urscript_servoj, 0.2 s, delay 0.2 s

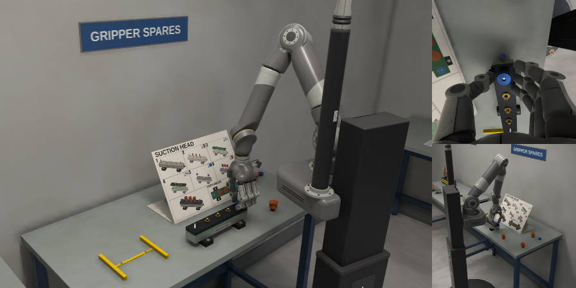R joints 5 36 41 140 -73 29 -101, 340 186 942, 0 0 -100, -99 -12 0, 36, tips 0 -31 176, 30 28 178, 0 29 178, -30 27 178. Torso joints 888. Base. Camera -958 1033 1799, 81 -46 -37, -48 -88 3
servoj([0.0919, 0.6354, 0.7167, 2.4440, -1.2828, 0.5140, -1.7592])
rq_move(195)
set_thumb([0.000, -0.031, 0.176])
set_index([0.030, 0.028, 0.178])
set_middle([0.000, 0.029, 0.178])
set_ring([-0.030, 0.027, 0.178])
set_torso([0.888])
set_base([0.000, 0.000, 0.0000])

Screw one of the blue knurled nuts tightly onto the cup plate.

servoj([0.0859, 0.6339, 0.7115, 2.4433, -1.2779, 0.5109, -1.7278])
rq_move(214)
set_thumb([0.000, -0.024, 0.176])
set_index([0.030, 0.022, 0.178])
set_middle([0.000, 0.022, 0.178])
set_ring([-0.030, 0.022, 0.178])
set_base([0.000, 0.000, 0.0003])
